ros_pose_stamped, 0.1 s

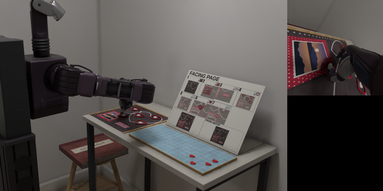R 520 74 24, 2 1 -100, 80 60 2, 22, tips 14 16 90, 13 66 90, 5 37 62, -8 34 55, -18 33 50. Base. Camera -481 -1122 564, 67 69 -27, 72 -69 1
pose: {position: {x: 0.5205, y: 0.0741, z: 0.0237}, orientation: {x: 0.446, y: 0.895, z: 0.010, w: 0.007}}
gripper: {position: 0.0221}
thumb: {thumb_x: 0.0139, thumb_y: 0.0163, thumb_z: 0.0902}
index: {index_x: 0.0134, index_y: 0.0655, index_z: 0.0903}
middle: {middle_x: 0.0052, middle_y: 0.0366, middle_z: 0.0622}
ring: {ring_x: -0.0079, ring_y: 0.0337, ring_z: 0.0553}
little: {little_x: -0.0182, little_y: 0.0326, little_z: 0.0500}
base: {forward: 0.0000, left: 0.0000, turn_left: 0.000}

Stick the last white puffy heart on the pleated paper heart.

pose: {position: {x: 0.5203, y: 0.0742, z: 0.0343}, orientation: {x: 0.446, y: 0.895, z: 0.010, w: 0.006}}
gripper: {position: 0.0187}
thumb: {thumb_x: 0.0139, thumb_y: 0.0171, thumb_z: 0.0901}
index: {index_x: 0.0141, index_y: 0.0617, index_z: 0.0909}
middle: {middle_x: 0.0052, middle_y: 0.0366, middle_z: 0.0615}
ring: {ring_x: -0.0079, ring_y: 0.0338, ring_z: 0.0553}
little: {little_x: -0.0181, little_y: 0.0326, little_z: 0.0501}
